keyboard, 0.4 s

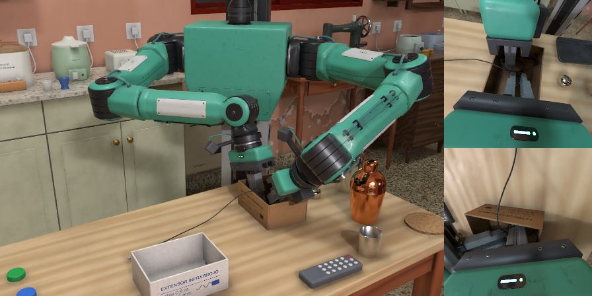R 86 483 950, 21 94 -27, -55 34 76, 0. L 122 466 929, -35 70 63, 88 0 48, 11. Camera 1308, 0 35 94, 100 0 0

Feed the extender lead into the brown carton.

L> x4
